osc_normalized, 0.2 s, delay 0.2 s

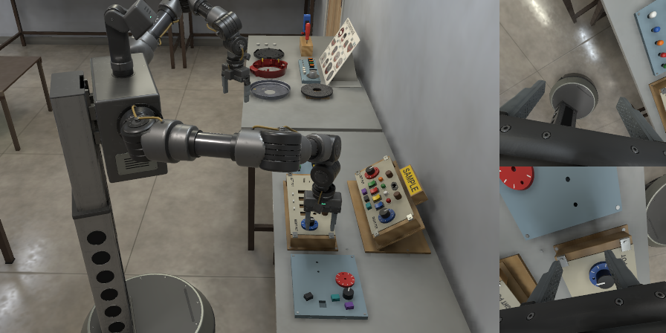R 564 -372 93, 1 0 -100, -92 38 0, 66. L 481 283 269, 0 0 -100, 47 -88 0, 110. Camera 1 -1415 1069, 25 80 -54, 95 -30 0

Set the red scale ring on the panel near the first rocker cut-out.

[0.018, -0.175, 0.002, -0.002, -0.005, 0.600, -0.19, 0.000, 0.000, 0.000, 0.000, 0.000, 0.000, -1.00]
